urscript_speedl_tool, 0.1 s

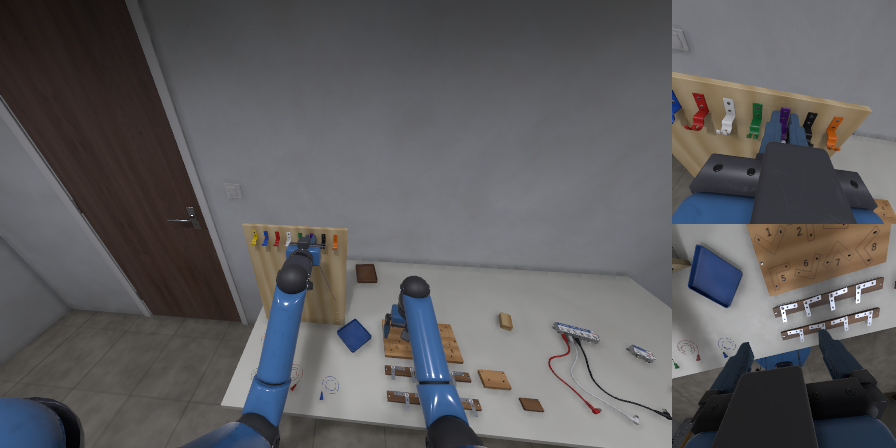R 220 722 439, 0 100 0, 98 0 -18, 94. L -84 453 608, 8 20 98, 100 1 -9, 13. Base. Camera 943, 0 54 84, 100 0 0

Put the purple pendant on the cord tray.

speedl(in_tool([0.000, 0.000, 0.000, 0.00, 0.00, 0.00]), a=5) # right
rq_move(0) # right
speedl(in_tool([0.000, 0.000, 0.000, 0.00, 0.00, 0.00]), a=5) # left
rq_move(255) # left
set_base([0.000, 0.000, 0.00])
